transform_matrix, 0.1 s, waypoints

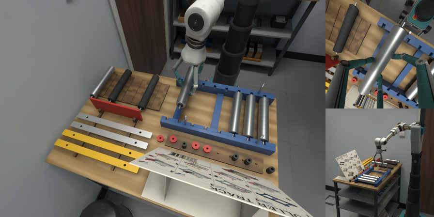R 503 -180 141, 0 -9 -100, 1 100 -9, 57, tips 0 -23 202, 36 21 200, -35 21 200. Base. Camera 983 -86 683, -52 -24 -82, -32 95 -7
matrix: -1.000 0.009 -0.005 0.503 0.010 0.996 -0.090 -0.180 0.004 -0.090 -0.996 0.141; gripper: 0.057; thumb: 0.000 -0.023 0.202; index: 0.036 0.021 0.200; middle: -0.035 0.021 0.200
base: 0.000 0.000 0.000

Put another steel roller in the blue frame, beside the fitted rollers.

matrix: -1.000 0.000 0.002 0.504 0.000 0.993 -0.117 -0.086 -0.001 -0.117 -0.993 0.140; gripper: 0.043; thumb: 0.000 0.000 0.195; index: 0.026 0.003 0.197; middle: -0.026 0.004 0.197
